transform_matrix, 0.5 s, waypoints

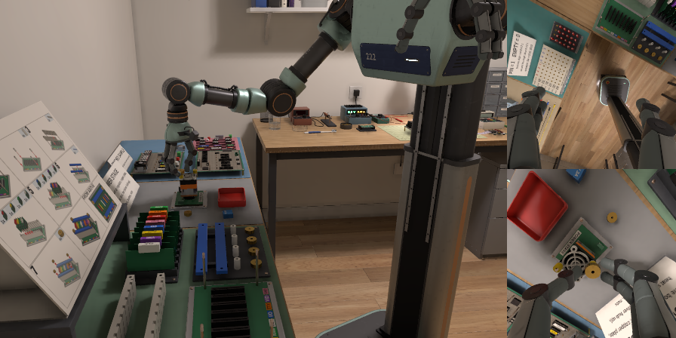R 574 -364 114, 0 0 -100, 93 37 0, 26, tips 0 -22 146, 12 21 147, -12 21 147. L 411 362 495, 0 0 -100, 0 -100 0, 126, tips 0 75 145, 12 -74 147, -12 -74 147. Base. Camera 948 782 526, -45 -83 -33, -88 48 0
right matrix: -0.369 0.929 -0.001 0.574 0.929 0.369 -0.002 -0.364 -0.001 -0.002 -1.000 0.114; gripper: 0.026; thumb: 0.000 -0.022 0.146; index: 0.012 0.021 0.147; middle: -0.012 0.021 0.147
left matrix: 1.000 0.000 -0.002 0.411 0.000 -1.000 -0.001 0.362 -0.002 0.001 -1.000 0.495; gripper: 0.126; thumb: 0.000 0.075 0.145; index: 0.012 -0.074 0.147; middle: -0.012 -0.074 0.147
base: 0.000 0.000 0.000

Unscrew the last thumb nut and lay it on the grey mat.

right matrix: 0.694 0.720 0.002 0.575 0.720 -0.694 0.002 -0.362 0.002 0.000 -1.000 0.114; middle: -0.012 0.020 0.147
base: -0.001 -0.001 0.000
